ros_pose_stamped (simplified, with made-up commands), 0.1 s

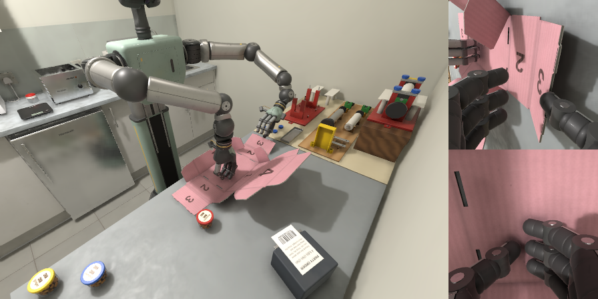R 572 -63 20, 0 -5 -100, 3 100 -5, 3, tips 0 -12 145, 23 9 146, 0 9 146, -23 9 146. L 557 254 71, -1 -80 -60, 0 60 -80, 31, tips 0 26 145, 23 -23 147, 0 -22 146, -23 -23 146. Base. Camera 1009 -504 613, -56 58 -59, 74 68 -4
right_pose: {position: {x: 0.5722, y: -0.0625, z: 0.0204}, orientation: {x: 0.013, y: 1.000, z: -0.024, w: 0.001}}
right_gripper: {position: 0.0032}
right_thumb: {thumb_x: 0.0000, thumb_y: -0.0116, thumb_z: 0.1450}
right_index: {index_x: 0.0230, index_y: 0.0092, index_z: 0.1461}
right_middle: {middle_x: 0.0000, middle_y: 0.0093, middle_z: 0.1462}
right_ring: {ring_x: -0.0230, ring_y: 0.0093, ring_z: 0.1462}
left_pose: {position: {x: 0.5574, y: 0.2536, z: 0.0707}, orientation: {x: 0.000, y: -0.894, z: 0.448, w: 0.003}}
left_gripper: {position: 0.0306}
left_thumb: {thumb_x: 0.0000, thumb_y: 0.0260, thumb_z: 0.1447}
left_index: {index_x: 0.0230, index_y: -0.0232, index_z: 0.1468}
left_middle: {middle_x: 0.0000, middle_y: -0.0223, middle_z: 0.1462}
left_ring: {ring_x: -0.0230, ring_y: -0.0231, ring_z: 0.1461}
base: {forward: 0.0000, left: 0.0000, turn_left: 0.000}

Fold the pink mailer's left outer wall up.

right_pose: {position: {x: 0.5705, y: -0.0629, z: 0.0020}, orientation: {x: 0.011, y: 1.000, z: -0.026, w: -0.001}}
right_gripper: {position: 0.0161}
right_thumb: {thumb_x: 0.0000, thumb_y: -0.0117, thumb_z: 0.1452}
right_index: {index_x: 0.0230, index_y: 0.0262, index_z: 0.1521}
right_middle: {middle_x: 0.0000, middle_y: 0.0223, middle_z: 0.1512}
right_ring: {ring_x: -0.0230, ring_y: 0.0203, ring_z: 0.1502}
left_pose: {position: {x: 0.5593, y: 0.2348, z: 0.0751}, orientation: {x: -0.004, y: -0.887, z: 0.462, w: 0.005}}
left_gripper: {position: 0.0184}
left_thumb: {thumb_x: 0.0000, thumb_y: 0.0130, thumb_z: 0.1427}
left_index: {index_x: 0.0230, index_y: -0.0226, index_z: 0.1461}
left_middle: {middle_x: 0.0000, middle_y: -0.0227, middle_z: 0.1463}
left_ring: {ring_x: -0.0230, ring_y: -0.0235, ring_z: 0.1462}
base: {forward: 0.0000, left: -0.0001, turn_left: 0.000}
